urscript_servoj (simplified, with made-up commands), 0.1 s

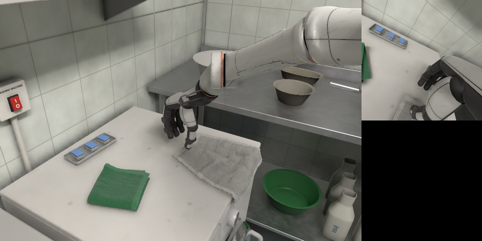R joints -13 22 96 12 31 -37, 704 210 65, 1 0 -100, 88 47 1, 55, tips 21 29 177, 30 105 178, 6 105 178, -18 105 173, -39 108 155. Torso joints 431. Camera -22 363 546, 85 -18 -49, -19 -98 2
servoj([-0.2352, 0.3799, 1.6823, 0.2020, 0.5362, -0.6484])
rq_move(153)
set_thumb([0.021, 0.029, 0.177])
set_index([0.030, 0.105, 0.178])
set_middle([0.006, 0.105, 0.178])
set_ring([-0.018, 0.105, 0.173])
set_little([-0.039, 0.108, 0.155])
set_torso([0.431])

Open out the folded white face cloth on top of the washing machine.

servoj([-0.2193, 0.3951, 1.7322, 0.4055, 0.5200, -0.9312])
rq_move(168)
set_thumb([0.021, 0.034, 0.177])
set_index([0.030, 0.100, 0.178])
set_middle([0.006, 0.100, 0.178])
set_ring([-0.018, 0.100, 0.173])
set_little([-0.039, 0.104, 0.155])
